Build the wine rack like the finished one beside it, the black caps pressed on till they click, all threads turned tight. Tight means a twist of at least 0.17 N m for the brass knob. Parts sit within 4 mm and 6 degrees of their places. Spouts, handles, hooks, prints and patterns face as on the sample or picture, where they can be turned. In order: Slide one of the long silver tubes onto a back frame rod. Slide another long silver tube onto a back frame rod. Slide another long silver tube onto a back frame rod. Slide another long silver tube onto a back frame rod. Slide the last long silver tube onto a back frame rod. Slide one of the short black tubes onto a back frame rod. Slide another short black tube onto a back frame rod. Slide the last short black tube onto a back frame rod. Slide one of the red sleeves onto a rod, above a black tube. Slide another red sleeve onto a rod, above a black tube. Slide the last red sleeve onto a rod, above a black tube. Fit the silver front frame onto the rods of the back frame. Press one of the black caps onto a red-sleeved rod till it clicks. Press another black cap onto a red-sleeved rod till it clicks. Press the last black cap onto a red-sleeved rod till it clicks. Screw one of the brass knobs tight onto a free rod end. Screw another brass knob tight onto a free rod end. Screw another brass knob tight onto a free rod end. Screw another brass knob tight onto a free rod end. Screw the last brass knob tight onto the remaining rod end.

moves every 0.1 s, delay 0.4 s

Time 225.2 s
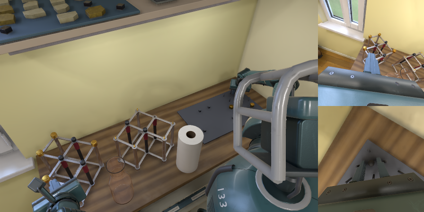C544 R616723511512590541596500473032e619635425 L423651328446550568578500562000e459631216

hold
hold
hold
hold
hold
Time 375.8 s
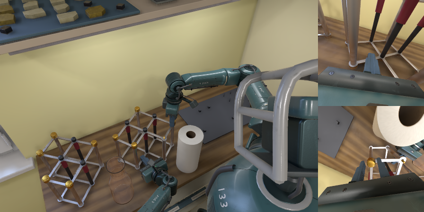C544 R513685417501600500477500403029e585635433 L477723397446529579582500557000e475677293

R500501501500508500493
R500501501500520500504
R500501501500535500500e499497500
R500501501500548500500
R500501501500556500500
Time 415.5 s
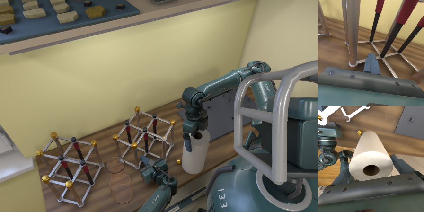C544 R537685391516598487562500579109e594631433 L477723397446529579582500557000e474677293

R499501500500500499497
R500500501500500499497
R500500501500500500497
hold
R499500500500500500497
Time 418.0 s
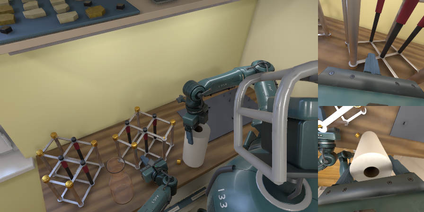C544 R538681397517598488562499579092e597630432 L477723397446529579582500557000e474677293

R489501541
R481501538
R476501535
R473502533e473498505
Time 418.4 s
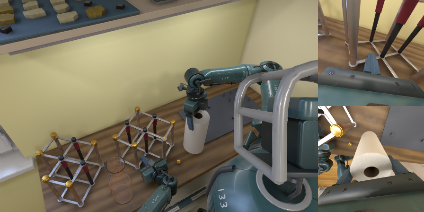C544 R540680415516598487562500579091e604630431 L477723397446529579582500557000e474677293

R473504531e472498504
R477509525e475500502
R483514519e481503501
R490514511500500500500
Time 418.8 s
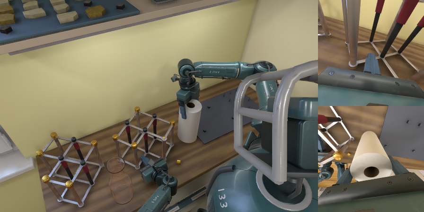C544 R532680430517598487562500579091e599631432 L477723397445529579582500557000e474677293

R495511504
R498506501
hold
hold
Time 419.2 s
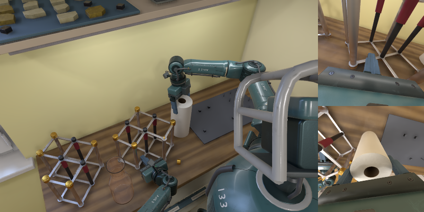C544 R524685441517598487562500579091e588631433 L477723397446529579582500557000e474677293

R499502500500500500519
hold
hold
hold
R500500501
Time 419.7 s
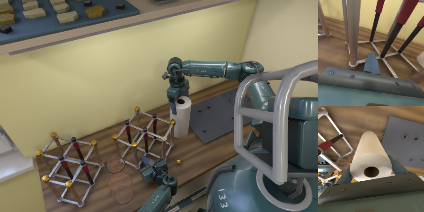C544 R524686441517598487562500579091e587631433 L477723397446529579582500557000e474677293

hold
hold
hold
R499490500
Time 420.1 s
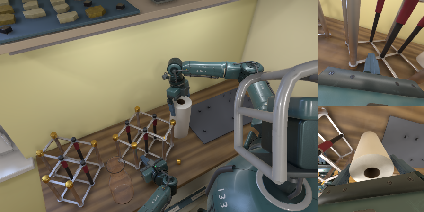C544 R524686441517598487562500579110e588631433 L477723397446529579582500557000e474677293

R499478500
R499468500
R500468500
R500479501
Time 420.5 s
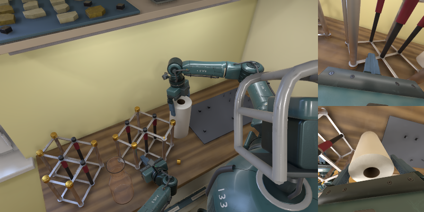C544 R524685441517598487562500579110e588631433 L477723397446529579582500557000e474677293

R500492501
hold
hold
hold
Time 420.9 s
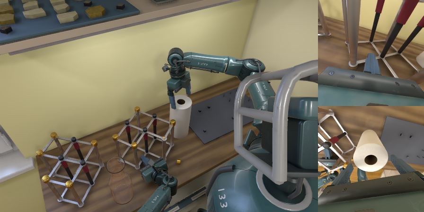C544 R524673441516598487562500579110e587628433 L477723397446529579582500557000e474677293

hold
R499502501
R498502500
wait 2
R500501501
hold
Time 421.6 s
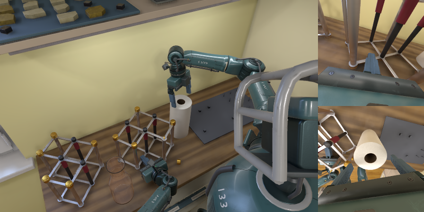C544 R524673441517598487562500579110e587628433 L477723397446529579582500557000e474677293

R499495500500497500460
R498484498500492500460
R497482493500481499460
R495490488500468498460e491492499
R494498485500459498460e490489499
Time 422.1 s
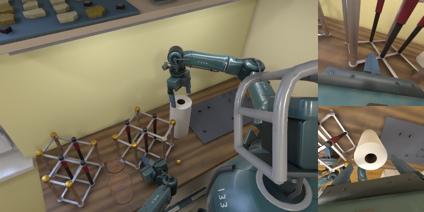C544 R524672440517598487561500579109e587628433 L477723397446529579582500557000e474677293

R494501483500457498460e493489499
R496502483500456498466e495489499
R497504483500456498500e496493499
R498504483500456498500e497496499
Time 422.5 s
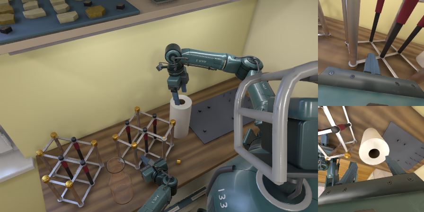C544 R522667436522597495524499597073e583624433 L477723397446529579582500557000e474677293

R498505483501456498500
R499507483501456498500
R500509482501456498500
R501511482501456498500
